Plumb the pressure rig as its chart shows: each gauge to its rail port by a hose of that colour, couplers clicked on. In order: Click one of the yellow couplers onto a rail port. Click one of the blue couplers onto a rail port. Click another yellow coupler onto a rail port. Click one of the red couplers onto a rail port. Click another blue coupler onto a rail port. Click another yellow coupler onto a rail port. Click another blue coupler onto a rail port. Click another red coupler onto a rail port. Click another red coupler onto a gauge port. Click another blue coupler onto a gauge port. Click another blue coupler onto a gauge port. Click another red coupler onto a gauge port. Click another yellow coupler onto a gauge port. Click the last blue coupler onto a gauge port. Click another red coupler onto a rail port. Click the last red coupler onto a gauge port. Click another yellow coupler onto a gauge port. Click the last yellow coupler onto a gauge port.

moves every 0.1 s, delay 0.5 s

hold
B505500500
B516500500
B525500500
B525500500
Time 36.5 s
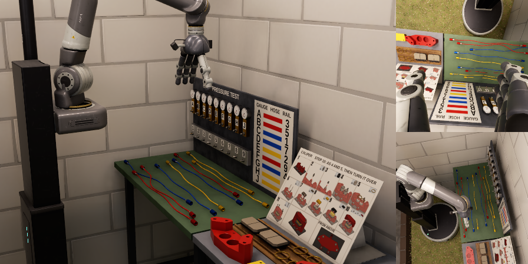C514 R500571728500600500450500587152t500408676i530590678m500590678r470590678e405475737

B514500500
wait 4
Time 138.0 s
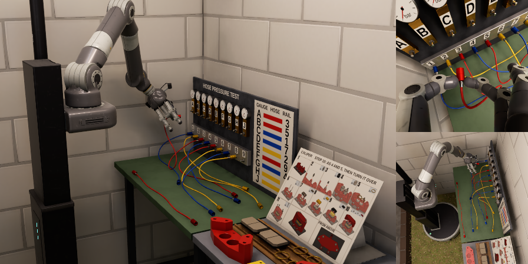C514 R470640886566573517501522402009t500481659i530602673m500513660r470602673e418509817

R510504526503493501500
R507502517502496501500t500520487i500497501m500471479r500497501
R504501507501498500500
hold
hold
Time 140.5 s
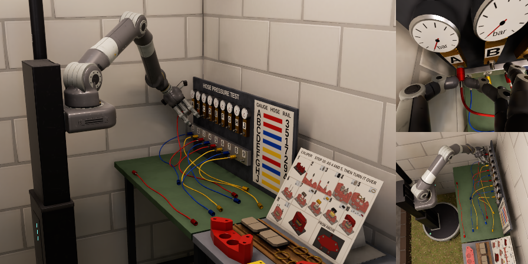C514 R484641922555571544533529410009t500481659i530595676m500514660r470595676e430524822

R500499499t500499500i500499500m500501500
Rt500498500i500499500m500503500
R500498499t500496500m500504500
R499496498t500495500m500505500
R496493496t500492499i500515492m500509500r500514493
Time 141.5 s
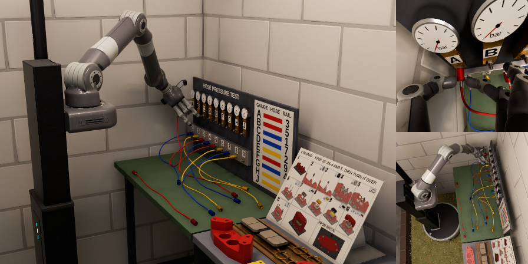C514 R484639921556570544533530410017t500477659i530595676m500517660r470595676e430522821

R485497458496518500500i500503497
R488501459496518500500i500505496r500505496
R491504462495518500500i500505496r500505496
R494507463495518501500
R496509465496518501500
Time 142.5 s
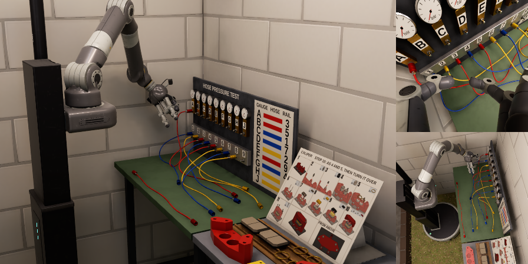C514 R472635883568573505486520403028t500473658i530624658m500524660r470624658e418509817

R502514470496517503500
R503514469496517502500
R502515470497517502500
R502514470497517502500
R503514469496517503500
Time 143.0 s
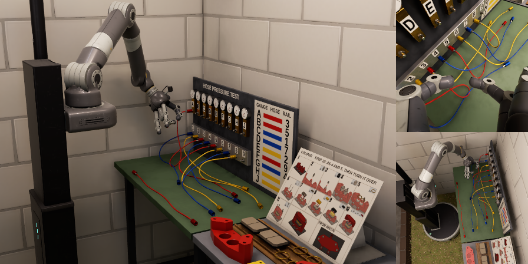C514 R473642867564574481457514411028t500473658i530623658m500524660r470625657e419513820

R503514470497517503500
R503514470497517502500e524514496
R503514469497517502500e533515490
R503515469497517503500e537517487
R503516470497517503500e537519485
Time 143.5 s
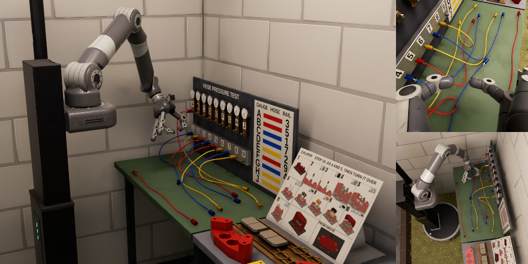C514 R474650848549575455428506431028t500473658i530623658m500524660r470625657e424519822

R502517472497517503500e537522483
R502520474497517503500e536525482
R503523476497517503500e536530481
R503528481498517503500e535536481
R503533486499517503500e532541481
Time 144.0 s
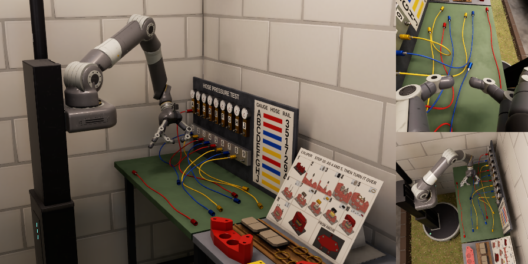C514 R476659830527574438409499458028t500473658i530623658m500524660r470625657e439526819

R502537490499516503500e528547482
R501537494499514503500e524548481
R501530497500511502500e518540483
R501521499501507501500e512528486
R500510500501503500500e506515493
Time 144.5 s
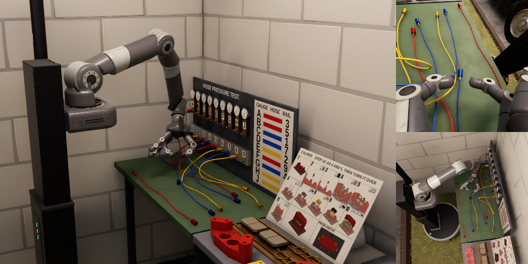C514 R477672818501571430401492491028t500473658i530623658m500524660r470625657e459542809

hold
hold
hold
R499506494500498500500e504506495
R498512489500496500500e508509490
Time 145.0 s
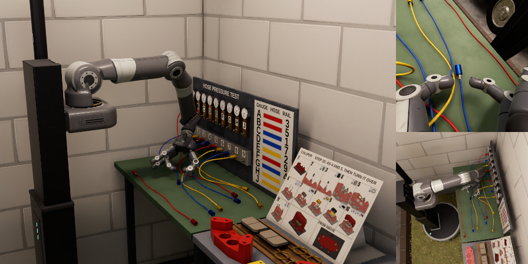C514 R477688815483570430401488512028t500473658i530623658m500524660r470625657e471565801

R497517486501495500500e507511490
R497520486501495500500t500505500m500495500e504510493
R498516490500496499500
R499511495t500505500m500495500
Rt500499500m500495500
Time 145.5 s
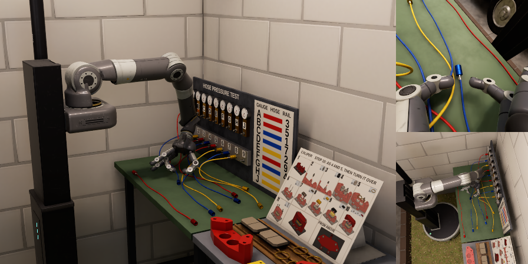C514 R477690814484570430401488510028t500473658i530623658m500524660r470625657e472567799

Rm500495500
R497503499m500495500
R498503499m500495500
Rm500495499
Rm500495500
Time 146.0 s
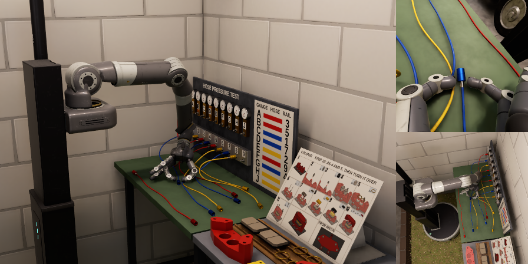C514 R477697809490570430401490504019t500477657i530623658m500519660r470625657e474571797

Rt500502500i500501499m500497498
Rt500504500i500499501m500495497r500498502
Rt500505500i500498501r500497503
Ri500498501m500496498r500496503
R498501500t500505500i500498501m500495498r500496504
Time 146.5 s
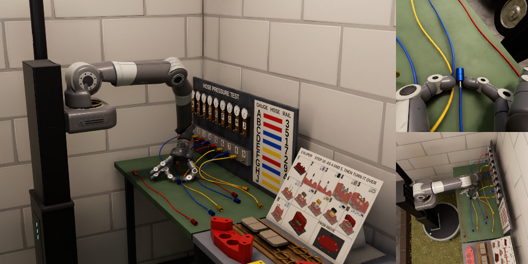C514 R477697809490571430401490504014t500475656i530623658m500512660r470625657e474571797

R498497499t500505499i500495504m500494497r500496503
R498490499t500506499m500493497r500494505
R498477499500497501500t500507498i500495504m500491496
R499465500500494500500t500507497i500496503m500490495r500494504e501468495
R499459502500490500500t500508497m500489494e499464496
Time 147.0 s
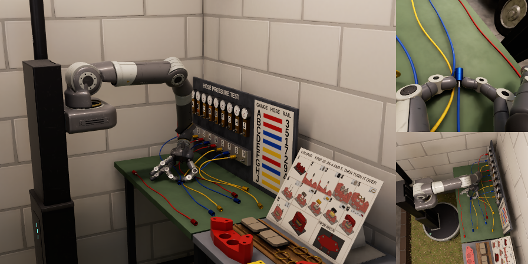C514 R477697809490571430401490504010t500477657i530620660m500510659r470623659e474571797

R499458504499486500500t500509496i500497502m500488493r500496502e495464500
R500462508499483499500m500487493r500498502
R500467512500483499500
R501474517500483499500t500510495i500498502m500485491r500498502
R502479521500482499500
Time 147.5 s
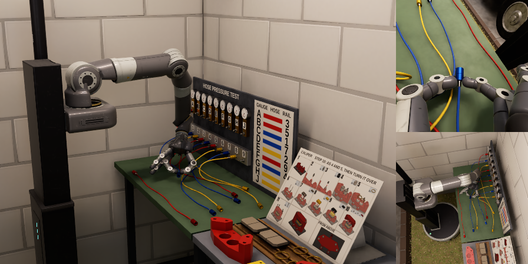C514 R476688809493571430401489499009t500478658i530615665m500510660r470616664e474562795

R502483525500482500500i500497502m500484490e491490509
R502485527500482500500t500511494i500499501r500498501e492494509
R503487527501483499500e492495509
R502487528501482499500t500512493i500499501m500483489r500498501e492494508
R502488529501482499500i500500499m500482489r500497502e493495507
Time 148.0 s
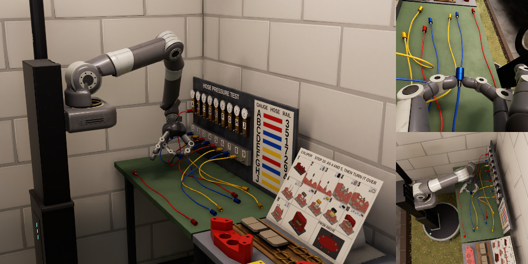C514 R477667815519571433407491465008t500479658i530612667m500510661r470612667e470544797

R503488529501482499500e494495506
R503488528501482499500t500514492i500500499m500481487r500497502e495494504
R503488528501482499500i500495503m500480487r500497501e497495502
R503488528501482499500e498496500
R503488527501482499500t500515491i500494503m500479486r500498501e499496498
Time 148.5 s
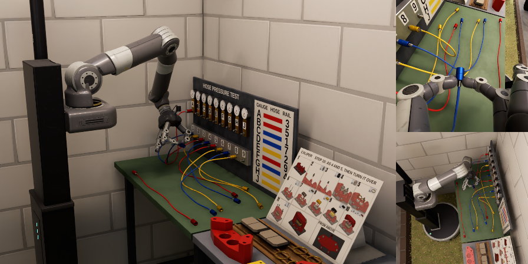C514 R478660829539572443422492437008t500479659i530611668m500510660r470609669e465540801

R503488528502482500500e501496496
R504487528502482500500t500516490i500497501m500478485r500498501e502496495
R504488527501482499500e503498495
R503488527501482499500t500517490i500498502m500476484r500497501e504499494
R504488528502482499500e505499492
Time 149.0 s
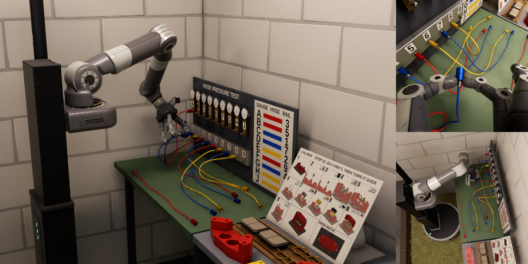C514 R480652848559572463452494413008t500479659i530606671m500510660r470604671e463537803

R504489527502482500500t500518489i500498502m500475483r500498501e506500491
R505490526502482500500e508501489
R507490527502482499500t500519488i500497501m500474482r500498502e510503487
R510492526502482499500
R514495524502482500500t500520487i500497501m500473480r500497502
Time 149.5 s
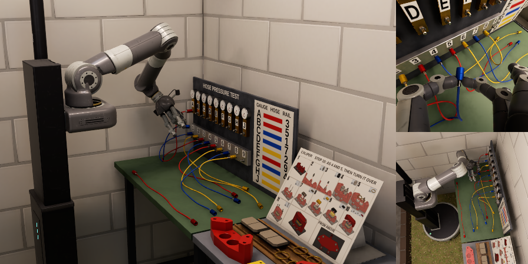C514 R481645864568572486484496401008t500479659i530602672m500510660r470601673e464536801

R518498522501482500500
R520501519502484500500t500521486i500498501m500472479r500497501e515513480
R518503513502488501500e514513481
R513504507501492501500
R507502503501496500500i500498501r500499501
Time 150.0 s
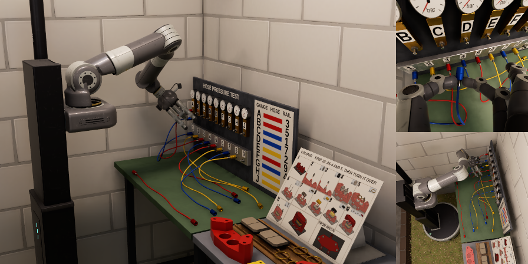C514 R484640879570571509515498401008t500478659i530599674m500510661r470600674e468537796

hold
hold
hold
hold
R502499500501497500500
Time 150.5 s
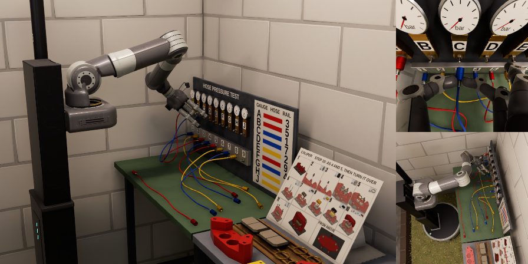C514 R493640889564571527540499408008t500478659i530597675m500510661r470596676e474542788

R503499500501493499500
R503499499500492499500
R503499499500494499500
R504499501501496499500
R506500502
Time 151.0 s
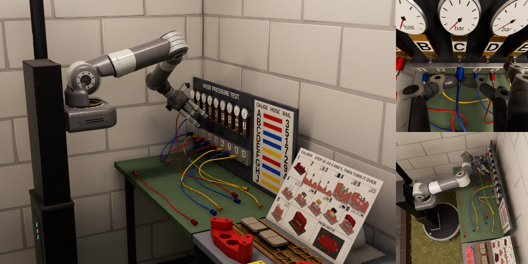C514 R494641889564571529541500409008t500478659i530595676m500510661r470595676e475543787

R508501503
R508500504e502505498
R509499504
R511499504
R513499505
